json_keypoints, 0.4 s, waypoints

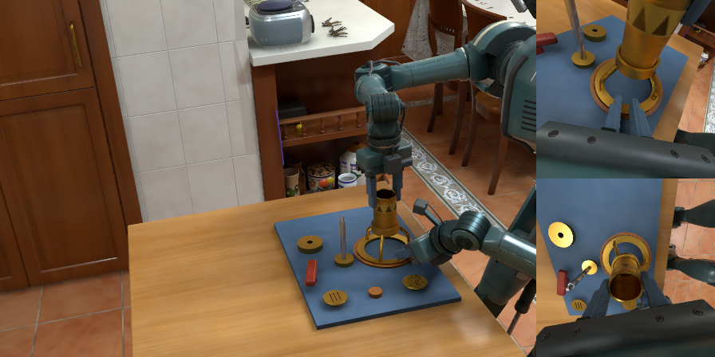R 430 -2 966, 0 0 -100, -98 -19 0, 49. L 406 49 854, 37 -72 -59, -89 -45 0, 14. Base. Camera 882 1277 1705, -14 -88 -45, -98 20 -9
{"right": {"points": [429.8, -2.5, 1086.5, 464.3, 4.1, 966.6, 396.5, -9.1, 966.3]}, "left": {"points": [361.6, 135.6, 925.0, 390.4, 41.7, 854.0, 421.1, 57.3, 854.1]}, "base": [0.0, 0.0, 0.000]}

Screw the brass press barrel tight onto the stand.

{"right": {"points": [430.5, -1.4, 1086.7, 460.3, -0.2, 966.8, 401.8, -2.7, 966.5]}, "left": {"points": [361.9, 135.3, 918.4, 389.6, 42.6, 845.3, 420.3, 58.2, 845.2]}}
